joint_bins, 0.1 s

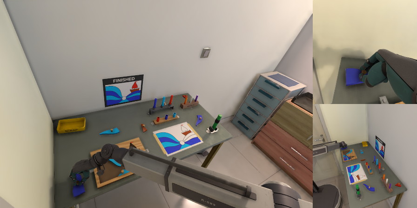R joints -54 75 178 51 -47 -46, 372 674 36, -32 25 -91, 21 96 19, 6, tips 15 36 122, 24 57 122, 6 58 123, -8 29 71, -17 31 62. Torso joints 640. Base. Camera -16 466 851, 75 -22 -62, -18 -97 14

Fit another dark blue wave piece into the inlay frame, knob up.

128 131 126 126 126 131 0 128 128 128 128 128 128 128 128 128 128 128 128 128 128 128 128 128 128 128
